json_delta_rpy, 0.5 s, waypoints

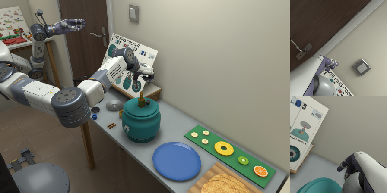R 577 -418 281, 13 8 -99, 98 -15 11, 41, tips 15 5 124, 15 78 126, 7 44 74, -10 40 66, -21 39 60. L 542 86 458, 66 -75 -3, -75 -66 -8, 96, tips 15 12 123, 21 -106 124, 4 -106 125, -13 -107 122, -28 -104 102. Base. Camera -52 -1090 820, 57 60 -56, 73 -68 2

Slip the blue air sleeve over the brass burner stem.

{"right": {"position": {"x": -92.3, "y": 102.4, "z": -67.8}, "rotation": {"roll": 13.6, "pitch": 1.9, "yaw": 15.2}, "grip": 0.26, "thumb": {"thumb_x": 0.1, "thumb_y": 12.5, "thumb_z": 0.2}, "index": {"index_x": 0.0, "index_y": -7.3, "index_z": -0.5}, "middle": {"middle_x": 0.0, "middle_y": -0.1, "middle_z": 0.0}, "ring": {"ring_x": -0.1, "ring_y": -0.1, "ring_z": 0.0}, "little": {"little_x": 0.3, "little_y": 0.0, "little_z": 0.0}}, "left": {"position": {"x": 0.8, "y": -0.3, "z": -0.4}, "rotation": {"roll": 0.0, "pitch": 0.1, "yaw": 0.0}}}
